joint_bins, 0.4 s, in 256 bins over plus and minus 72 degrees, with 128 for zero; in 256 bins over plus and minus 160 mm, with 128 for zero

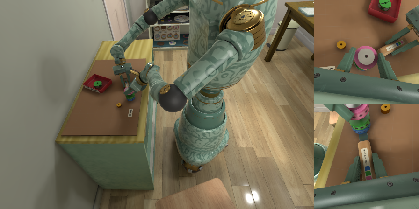R joints 62 28 -85 61 -79 65 -107, 502 -86 28, -12 69 -71, 99 16 0, 27. L joints 69 27 -103 106 32 -67 -83, 486 17 79, 63 -33 -71, -46 -89 0, 50. Torso joints 374. Base. Camera 397 739 728, -6 -67 -74, -99 15 -6

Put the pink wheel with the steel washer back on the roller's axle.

128 128 128 128 128 128 128 0 127 128 128 128 127 128 128 104 128 128 128 128
